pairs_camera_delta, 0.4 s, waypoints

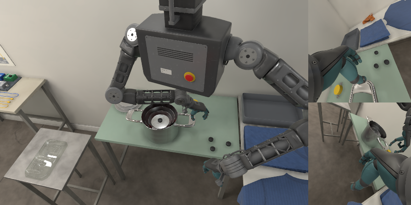R 279 354 958, 21 78 60, -52 -43 74, 79, tips 15 0 124, 21 93 125, 4 94 126, -12 94 122. L 271 94 1225, 12 70 70, -98 19 -2, 49, tips 15 -15 124, 24 -79 125, 7 -79 125, -10 -41 66. Base. Camera 1171, -11 -70 -71

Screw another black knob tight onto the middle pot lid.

R: position x=+0 y=+0 z=+0 rotation rx=+0.0 ry=+0.0 rz=+0.0 grip=-1 thumb thumb_x=+0 thumb_y=+0 thumb_z=+0 index index_x=+0 index_y=+0 index_z=+0 middle middle_x=+0 middle_y=+0 middle_z=+0 ring ring_x=+0 ring_y=+0 ring_z=+0 | L: position x=+83 y=+61 z=+24 rotation rx=-0.8 ry=-4.7 rz=-4.6 grip=+1 thumb thumb_x=+0 thumb_y=+0 thumb_z=+0 index index_x=+0 index_y=+0 index_z=+0 middle middle_x=+0 middle_y=+0 middle_z=+0 ring ring_x=+0 ring_y=+0 ring_z=+0
